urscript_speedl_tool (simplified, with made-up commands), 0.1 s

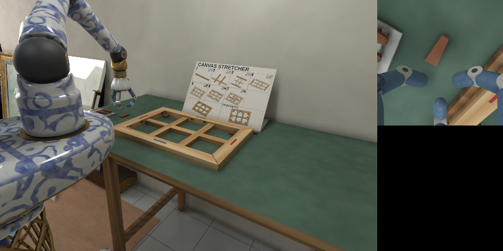R -310 347 1046, 0 100 -1, 86 -1 -52, 35, tips 0 -26 132, 22 12 132, -22 13 133. Base. Camera 404, 1 38 92, 100 -3 0

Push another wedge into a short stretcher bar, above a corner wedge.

speedl(in_tool([0.040, -0.025, 0.015, 0.00, 0.01, -0.03]), a=5)
rq_move(192)
set_thumb([0.000, 0.000, 0.000])
set_index([0.000, 0.000, 0.000])
set_middle([0.000, 0.000, 0.000])
set_base([0.000, 0.000, 0.00])
